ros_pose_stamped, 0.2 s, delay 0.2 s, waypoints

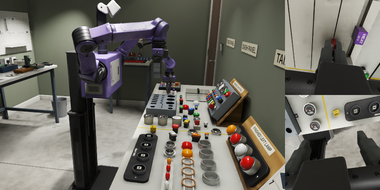R 430 -310 304, 0 0 -100, 0 -100 0, 94. L 455 351 36, 0 0 -100, 100 0 0, 8. Base. Camera 535 -1384 520, -16 94 -29, 99 17 1
right_pose: {position: {x: 0.4305, y: -0.3105, z: 0.3039}, orientation: {x: 1.000, y: 0.000, z: 0.000, w: 0.000}}
right_gripper: {position: 0.0940}
left_pose: {position: {x: 0.4547, y: 0.3507, z: 0.0364}, orientation: {x: -0.707, y: -0.708, z: 0.000, w: 0.001}}
left_gripper: {position: 0.0077}
base: {forward: 0.0000, left: 0.0000, turn_left: 0.000}

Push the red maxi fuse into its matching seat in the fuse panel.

right_pose: {position: {x: 0.4306, y: -0.3100, z: 0.3039}, orientation: {x: 1.000, y: 0.000, z: 0.000, w: 0.000}}
left_pose: {position: {x: 0.4545, y: 0.3595, z: 0.0887}, orientation: {x: -0.706, y: -0.708, z: 0.001, w: 0.002}}
left_gripper: {position: 0.0000}
base: {forward: 0.0000, left: 0.0000, turn_left: 0.001}
